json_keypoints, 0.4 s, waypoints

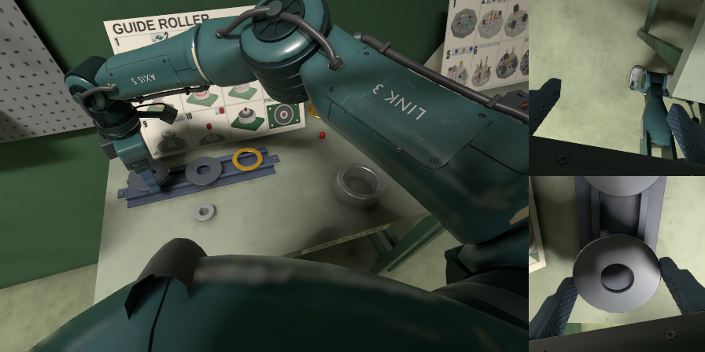R 499 120 52, 0 1 -100, -97 -26 0, 85. L 300 353 145, 0 0 -100, 0 -100 0, 110. Base. Head -17 52. Camera 102 -22 464, 59 -18 -78, -29 -96 0
{"right": {"points": [498.8, 118.6, 172.2, 549.5, 133.2, 52.3, 448.0, 106.1, 52.1]}, "left": {"points": [299.9, 352.8, 265.3, 299.7, 287.6, 145.4, 299.7, 417.6, 145.2]}, "base": [0.0, 0.0, 0.000], "head": [-0.299, 0.901]}

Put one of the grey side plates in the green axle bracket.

{"right": {"points": [498.1, 118.8, 279.0, 547.2, 133.1, 159.0, 448.7, 106.7, 158.9]}, "left": {"points": [299.5, 352.7, 265.5, 299.5, 287.6, 145.6, 299.4, 417.6, 145.4]}, "base": [-0.1, -0.2, 0.000]}
